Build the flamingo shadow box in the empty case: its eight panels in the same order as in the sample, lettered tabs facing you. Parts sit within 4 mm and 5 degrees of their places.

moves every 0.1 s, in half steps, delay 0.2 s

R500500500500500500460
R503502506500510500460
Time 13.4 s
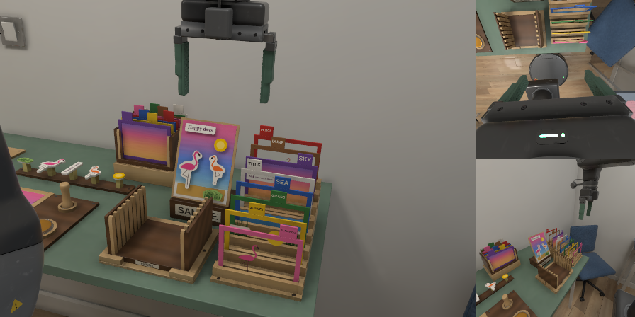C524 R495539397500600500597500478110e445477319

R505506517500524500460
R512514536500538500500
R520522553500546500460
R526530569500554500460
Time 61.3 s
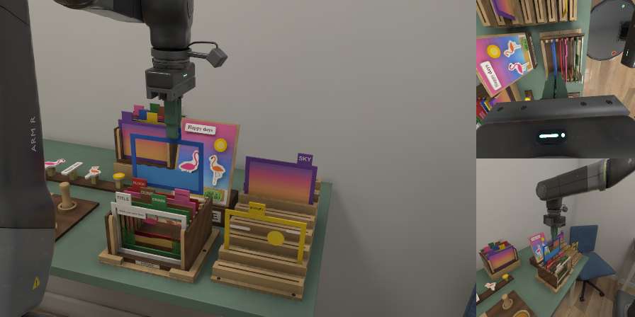C524 R471570431500600500473500404002e446481348

hold
hold
R500510497501500499500
R502524496
R500536497
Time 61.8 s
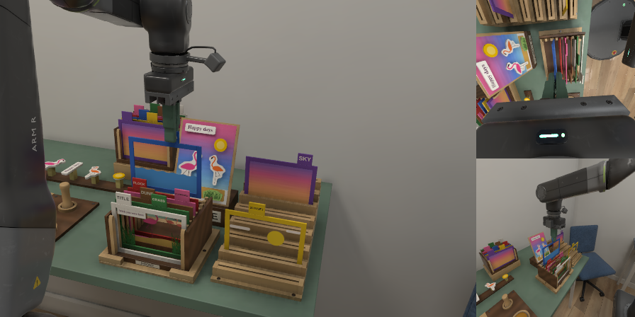C524 R471570431500600500473500404002e446481348

R500544497
R499560499
R500572497
R501572499
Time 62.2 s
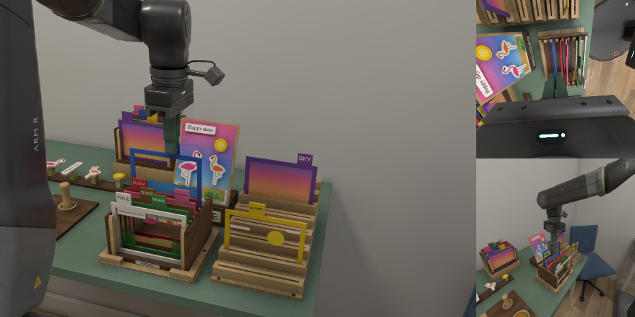C524 R471578431500600500473500404002e447482350

R501564499
R499544499
R499526499500500500520
R499510499
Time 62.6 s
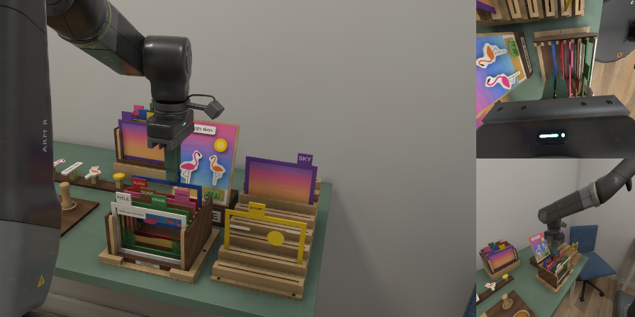C524 R471593431500600500473500404002e447484357

hold
R500500497
hold
hold
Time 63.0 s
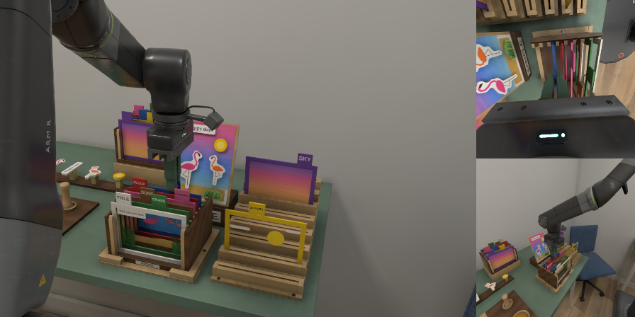C524 R471596431500600500473500404022e447485359

hold
hold
R500480497
R504462496
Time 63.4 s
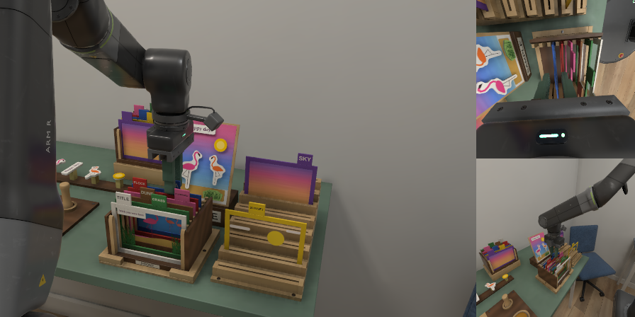C524 R471596431500600500473500404022e447485359

R527450485
R553450472
R576462459
R592478452
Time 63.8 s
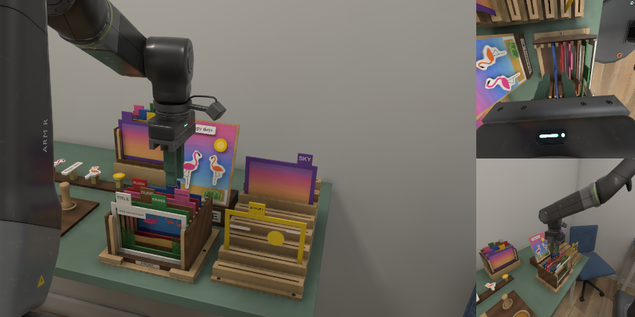C524 R475589429500600500473500404022e449483353

R598490449
R598498449
R595508449
R588520453
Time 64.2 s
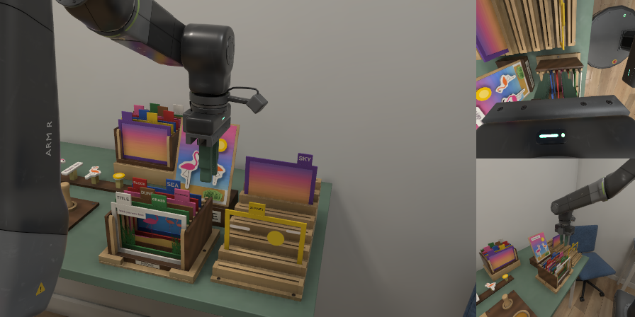C524 R492585421500600500473500404022e453482349

R563536465
R536548480
R514542492
R503526497
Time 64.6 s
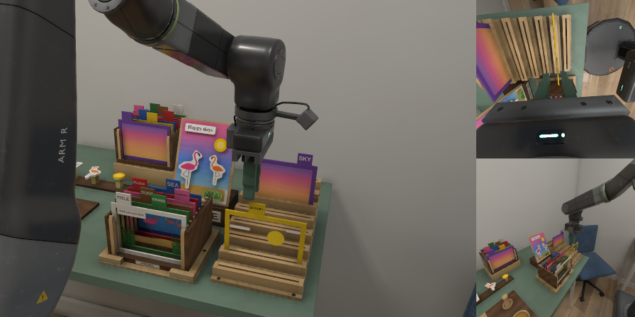C524 R511590411500600500473500404022e461484351

R499512499
hold
hold
hold
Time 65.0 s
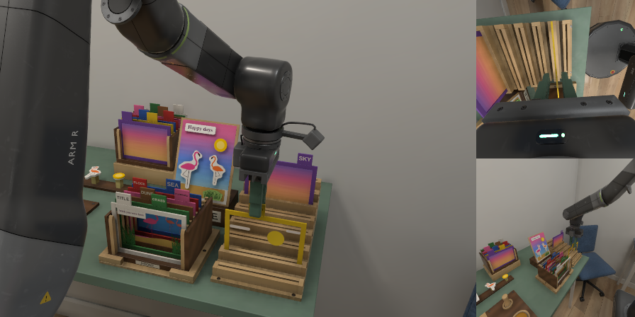C524 R512596411500600500473500404022e462484352

R499498499500500500478
hold
hold
hold
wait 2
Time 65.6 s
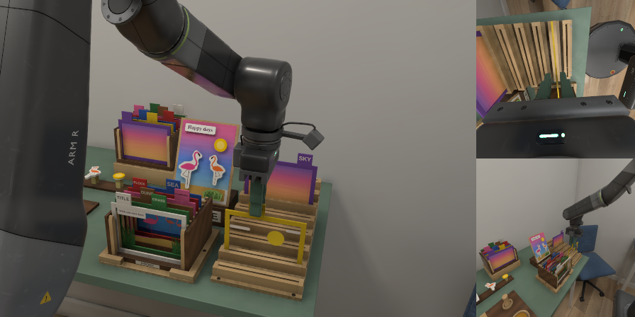C524 R512595411500600500473500404002e462484352

R499488499
R499470499
R499442499
R499412499
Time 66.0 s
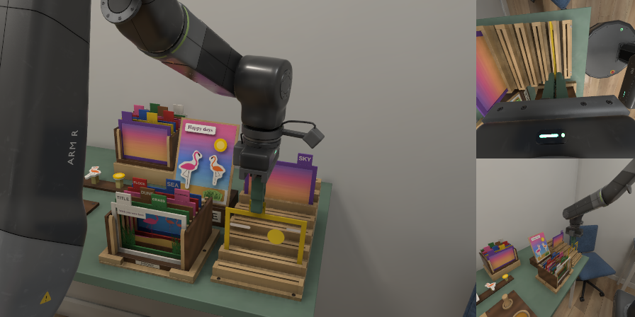C524 R512593411500600500473500404002e462484351

R494394505
R485392519
R466406534
R443426548
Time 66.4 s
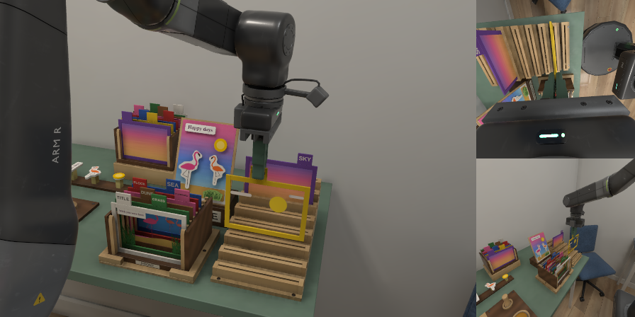C524 R511575412500600500473500404002e458482345

R422448554
R410466557
R404476552
R399482548
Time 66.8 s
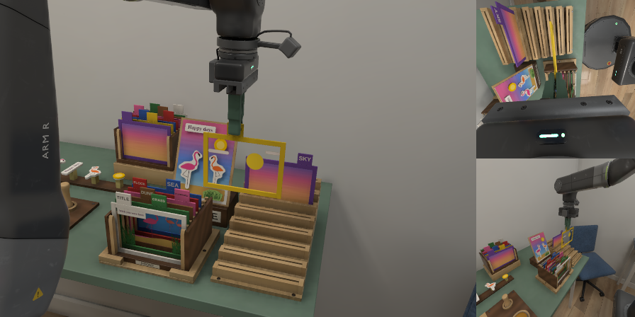C524 R496560424501600500473500404002e452481345

R397492545
R397506542
R411526534
R436548522
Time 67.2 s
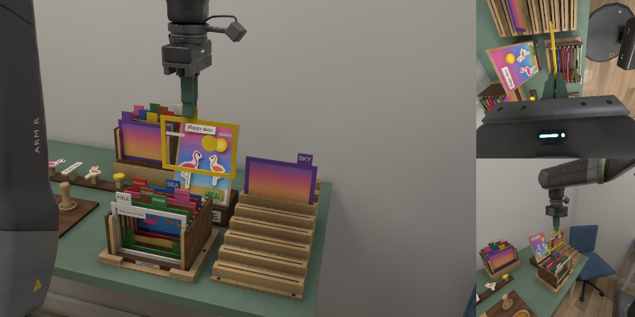C524 R477558433501600500473500404002e448481346

R463554510
R486542502
R497524500
R500510497
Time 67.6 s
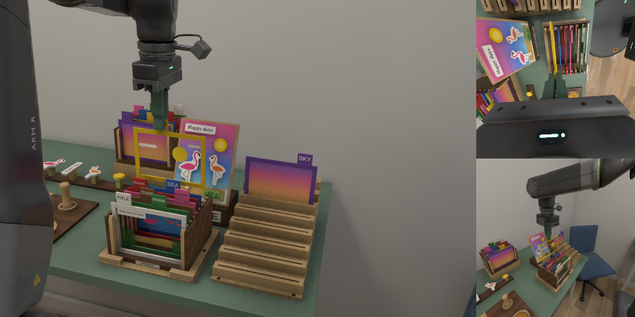C524 R464569437500600500473500404002e445482351

hold
hold
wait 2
R500510497
R500524497
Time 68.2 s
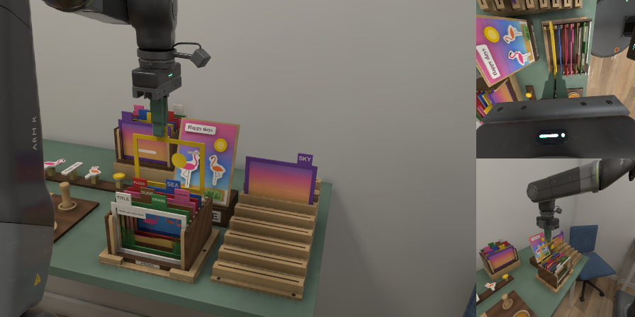C524 R464570437500600500473500404002e445482352

R500536497
R500546497
R499560499
R499572499
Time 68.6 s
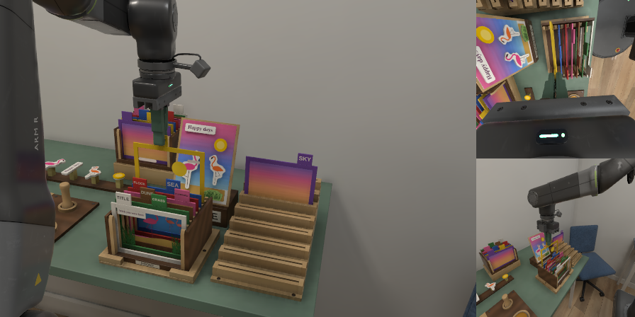C524 R465577437500600500473500404002e445483354

R500572497
R500564497
R500544497
R500526497500500500520
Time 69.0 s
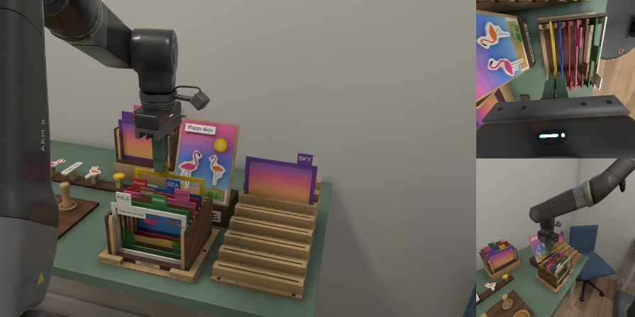C524 R464592437500600500473500404002e445486360

R500510500
hold
R500500497
hold
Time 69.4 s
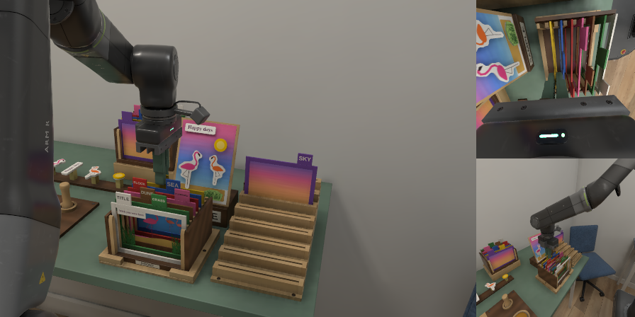C524 R464596437500600500473500404022e445487362

R500498497
hold
hold
R499480499
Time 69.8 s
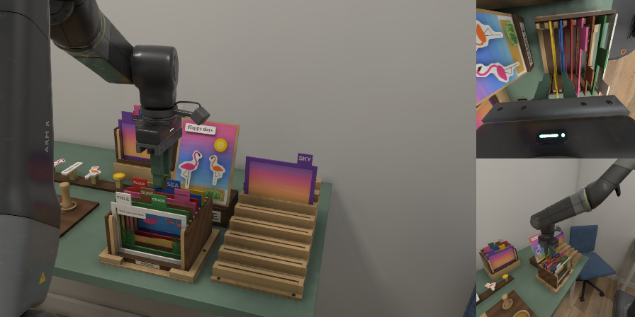C524 R464596437500600500473500404022e445487362

R501458499
R503438497
R511430498
R541436500
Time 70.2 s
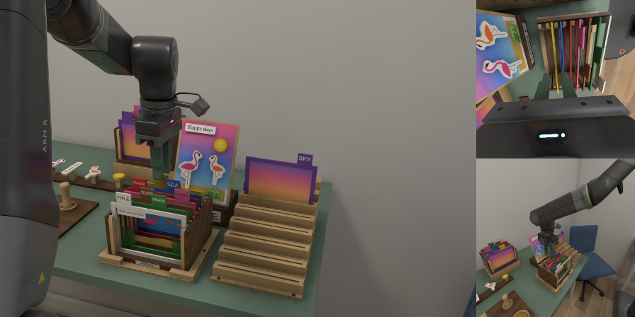C524 R465589437500600500473500404022e445485359

R574448502
R597464505
R606476505
R610484504
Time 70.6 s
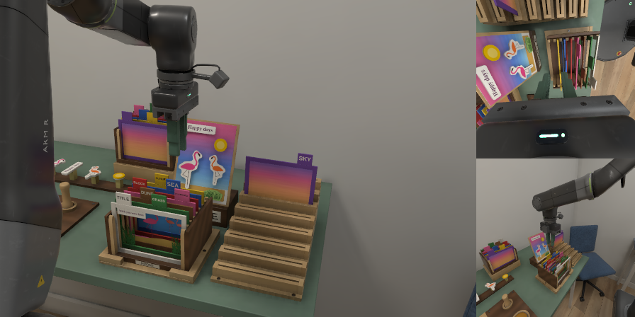C524 R478577438500600500473500404022e449485357

R610486504
R612488505
R610492504
R610496504
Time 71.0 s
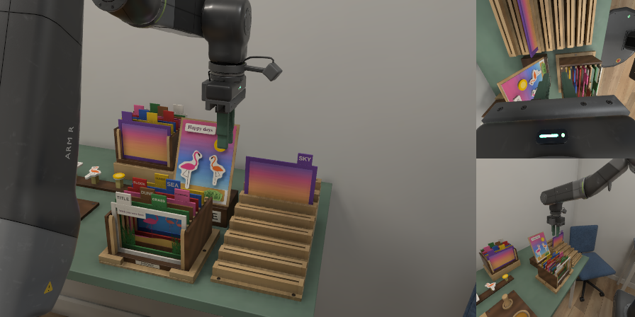C524 R502574439500600500473500404022e459488362

R610498504
R607506503
R597514505
R571528502
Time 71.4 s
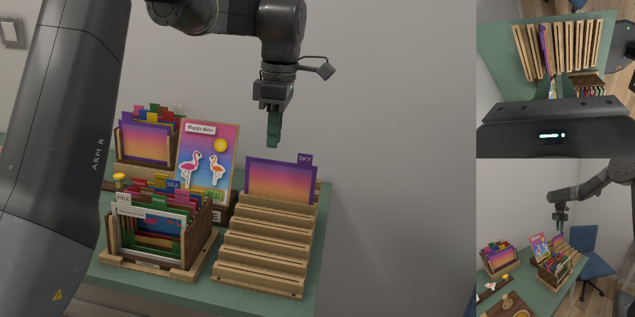C524 R523574440500600500473500404022e467492368

R544540500
R518536499
R504526499
hold
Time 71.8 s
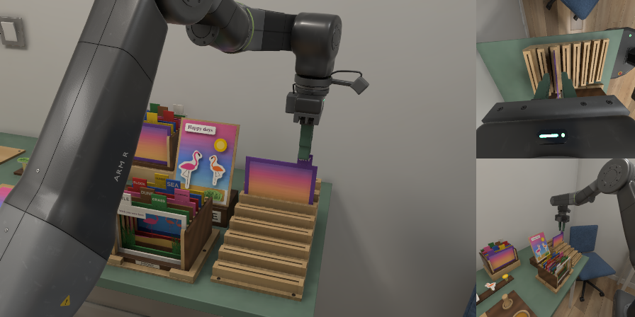C524 R537581441500600500473500404022e477499373

hold
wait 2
R499500499500500500478
hold
hold
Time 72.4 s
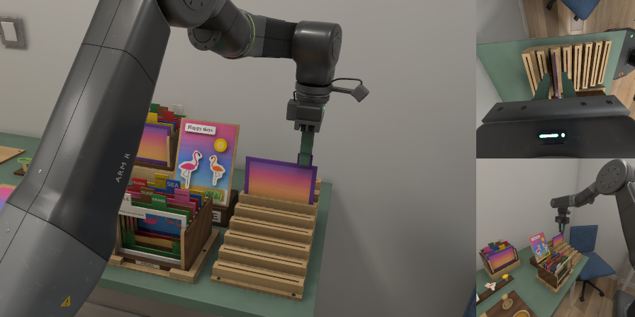C524 R537583441500600500473500404022e478500374

hold
hold
hold
R497494497
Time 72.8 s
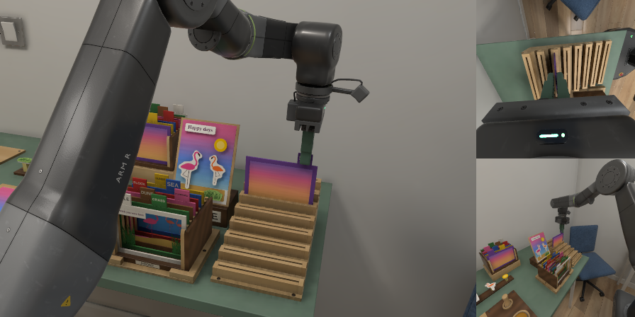C524 R537584441500600500473500404002e478500374

R497482497
R497462497
R499434499
R493412498
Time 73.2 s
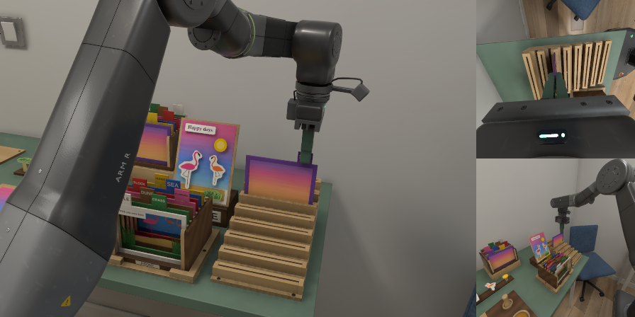C524 R537582441500600500473500404002e478500374

R475412496
R453424494
R428448493
R407470491
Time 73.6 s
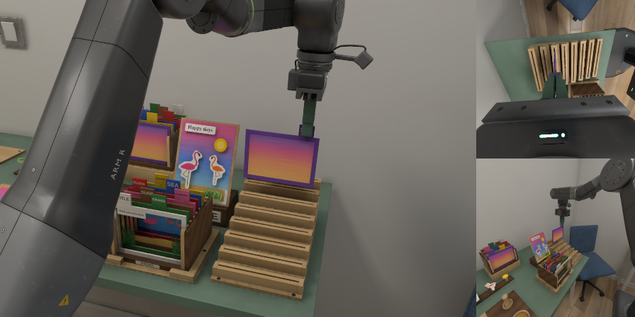C524 R534565441500600500473500404002e473495370

R397490490
R396500491
R398508491
R398514491
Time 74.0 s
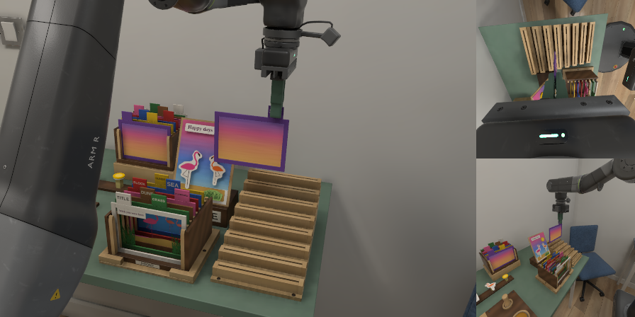C524 R515559439500600500473500404002e462488362

R400520490
R404522491
R417526493501500501500
R434530494
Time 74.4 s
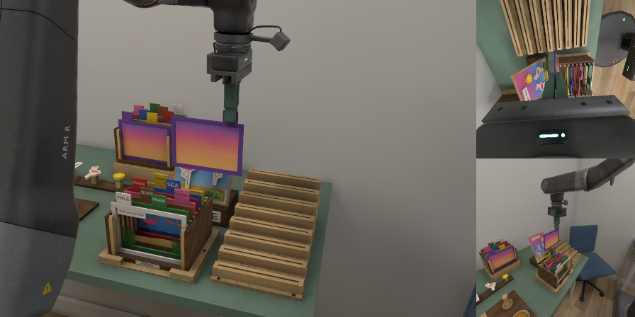C524 R496562438500600500473500404002e455485357

R459528494
R480522497
hold
hold
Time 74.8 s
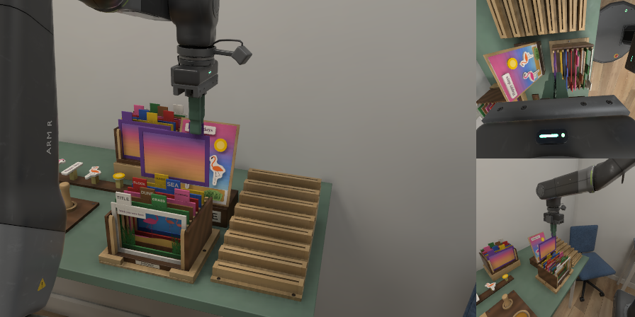C524 R481569437500600500473500404002e450483354

hold
hold
R500512497501500499500
R502524496
R500536497
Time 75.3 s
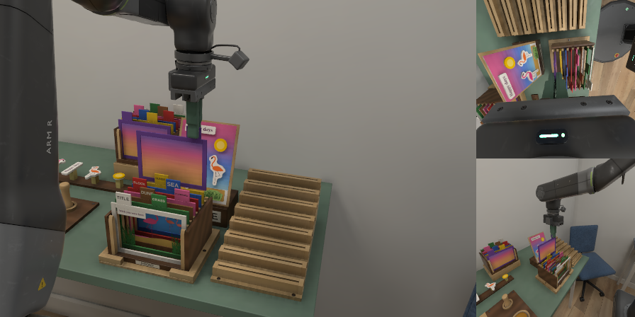C524 R481570437500600500473500404002e450483354

R500544497
R499560499
R499572499
R500572500
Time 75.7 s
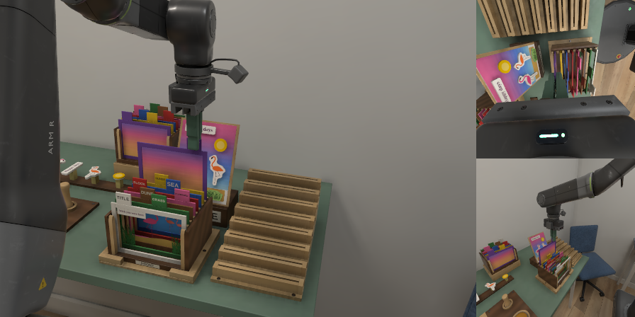C524 R481579437500600501473501404002e450485357

R501564499
R500546497
R499528499500500500520
R499510499
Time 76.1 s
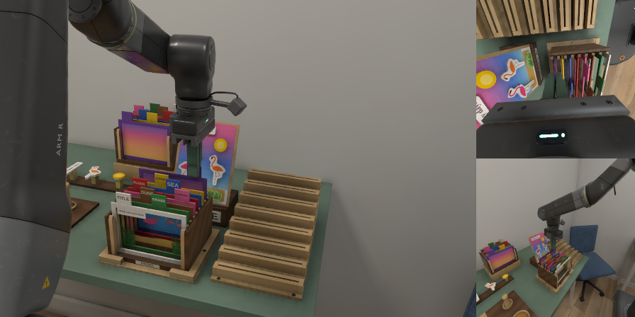C524 R481592437500600501473501404002e451487362

hold
hold
hold
hold
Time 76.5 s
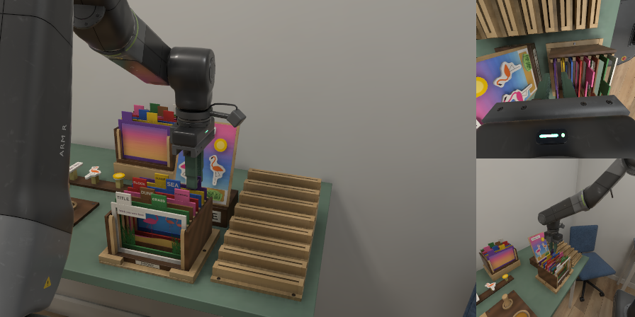C524 R481596437500600500473501404022e452488364

R500482497
R499460499500500500538
R499430496
R496408490
R494402476
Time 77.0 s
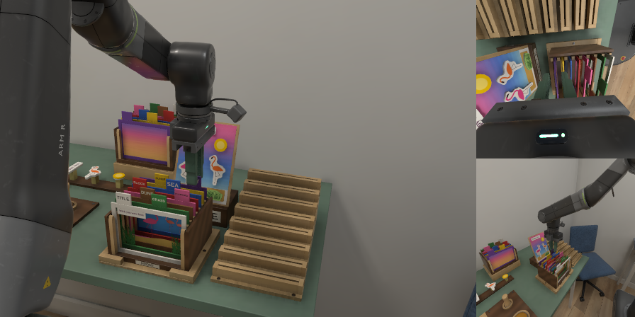C524 R481593437500600500473501404022e451487362

R490414466
R491438467
R494462476
R496484487
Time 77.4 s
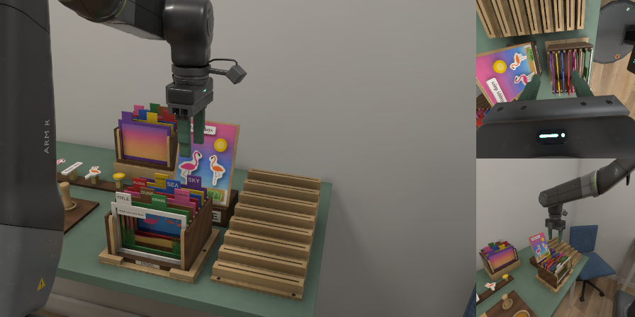C524 R480574433500600501473501404060e449482351

hold
hold
hold
hold
